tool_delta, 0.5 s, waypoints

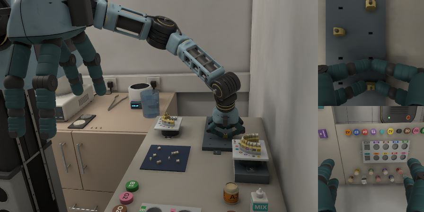R -127 114 332, 0 100 0, 23 0 97, 112, tips 19 -66 131, 19 66 131, -19 66 131, -19 -66 131. L 198 469 899, 8 93 36, 97 0 -22, 0, tips 19 7 108, 19 -7 108, -19 -13 109, -19 14 109. Base. Camera 489, -3 36 93, 100 8 0

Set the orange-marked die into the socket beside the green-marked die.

R500500500500500500500t500500500i500500500m500500500r500500500 L537473443489500529501t500499499i500502499m500502499r500498499 B500500500
